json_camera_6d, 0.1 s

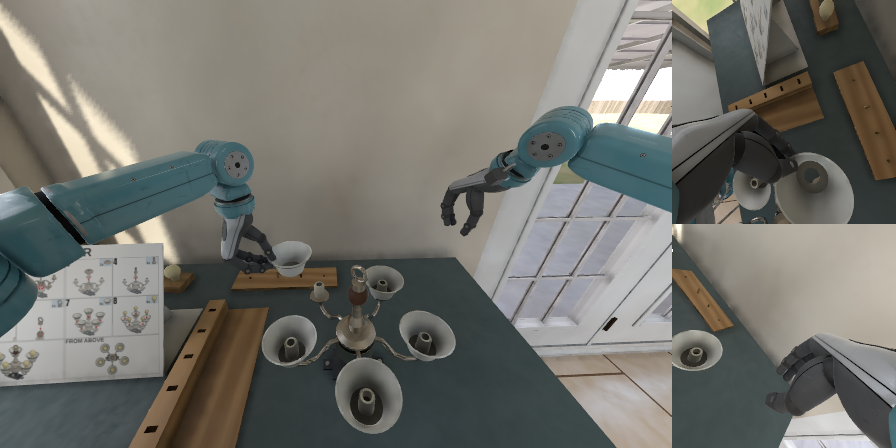R 269 2 498, 0 88 47, -27 -46 85, 30, tips 15 24 125, 21 69 125, 4 69 125. L -149 78 488, 55 55 63, 69 -72 2, 0, tips 16 -38 124, 22 -50 125, 4 -51 125. Base. Head -16 28. Camera 546, 0 -88 -47
{"right": {"position": [0.269, 0.002, 0.498], "rotation": [-0.963, 0.127, -0.237, -0.269, -0.455, 0.849], "gripper": 0.030, "thumb": [0.015, 0.024, 0.125], "index": [0.021, 0.069, 0.125], "middle": [0.004, 0.069, 0.125]}, "left": {"position": [-0.149, 0.078, 0.488], "rotation": [-0.464, -0.419, 0.780, 0.692, -0.722, 0.024], "gripper": 0.000, "thumb": [0.016, -0.038, 0.124], "index": [0.022, -0.050, 0.125], "middle": [0.004, -0.051, 0.125]}, "base": [0.000, 0.000, 0.000], "head": [-0.275, 0.492]}

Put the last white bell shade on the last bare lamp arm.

{"right": {"position": [0.269, 0.002, 0.498], "rotation": [-0.963, 0.127, -0.238, -0.269, -0.455, 0.849], "gripper": 0.030, "thumb": [0.015, 0.024, 0.125], "index": [0.021, 0.069, 0.125], "middle": [0.004, 0.069, 0.125]}, "left": {"position": [-0.100, 0.086, 0.503], "rotation": [-0.386, -0.436, 0.813, 0.717, -0.696, -0.033], "gripper": 0.000, "thumb": [0.017, -0.050, 0.120], "index": [0.021, -0.042, 0.122], "middle": [0.004, -0.047, 0.123]}, "base": [0.000, 0.000, 0.000], "head": [-0.273, 0.492]}
